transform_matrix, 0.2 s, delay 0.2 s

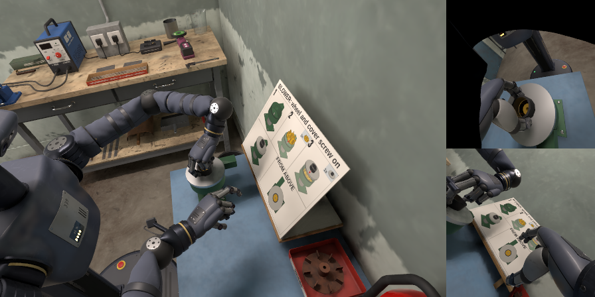R 555 -52 176, 67 24 -71, 51 55 66, 85, tips 15 -3 125, 24 97 126, 6 97 126, -10 40 66, -22 40 59. L 497 162 131, 1 0 -100, 83 56 0, 48, tips 16 -14 124, 23 -77 125, 6 -77 125, -10 -43 56, -22 -42 51. Base. Camera 555 -423 779, 2 71 -70, 98 -15 -12
right matrix: -0.545 0.510 0.666 0.555 0.802 0.548 0.237 -0.052 -0.244 0.664 -0.707 0.176; gripper: 0.085; thumb: 0.015 -0.003 0.125; index: 0.024 0.097 0.126; middle: 0.006 0.097 0.126; ring: -0.010 0.040 0.066; little: -0.022 0.040 0.059
left matrix: -0.565 0.825 0.007 0.497 0.825 0.565 -0.002 0.162 -0.006 0.005 -1.000 0.131; gripper: 0.048; thumb: 0.016 -0.014 0.124; index: 0.023 -0.077 0.125; middle: 0.006 -0.077 0.125; ring: -0.010 -0.043 0.056; little: -0.022 -0.042 0.051
base: 0.000 0.000 0.000

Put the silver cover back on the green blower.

right matrix: -0.545 0.510 0.665 0.556 0.802 0.548 0.238 -0.051 -0.244 0.663 -0.708 0.176; gripper: 0.086; index: 0.024 0.096 0.126
left matrix: -0.413 0.911 0.001 0.498 0.911 0.413 0.004 0.163 0.004 0.003 -1.000 0.130; gripper: 0.062; thumb: 0.015 -0.007 0.124; index: 0.023 -0.085 0.125; middle: 0.006 -0.086 0.125; ring: -0.010 -0.042 0.057; little: -0.022 -0.042 0.053
